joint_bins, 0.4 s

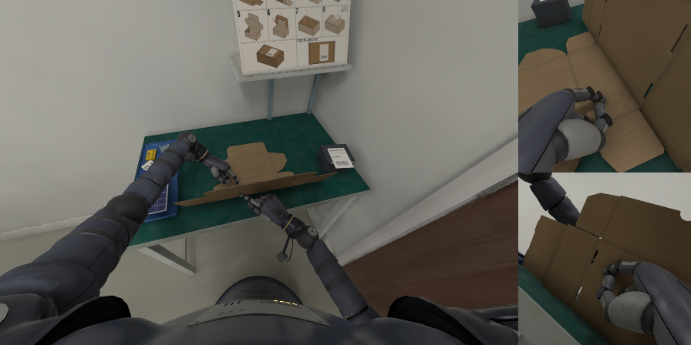R joints -11 11 -23 100 117 -29 -112, 428 26 785, 54 67 -52, 30 42 86, 0, tips 33 78 94, 30 110 121, 5 40 64, -10 38 59, -22 37 55. L joints 48 21 -40 52 83 -91 -56, 533 154 757, -43 -4 -90, -19 98 4, 0, tips 32 -78 94, 30 -111 121, 6 -40 64, -10 -38 58, -22 -37 55. Torso joints 664. Base. Head 0 52. Camera 122 0 1368, 62 0 -79, 0 -100 0

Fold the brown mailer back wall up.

181 133 103 96 95 151 149 0 128 128 128 127 129 128 128 128 128 128 128 128 128 128 128 129 127 128 126 128 128 125 0 128 128 128 127 129 128 128 128 128 128 128 128 128 128 128 127 128 128 128 128 128
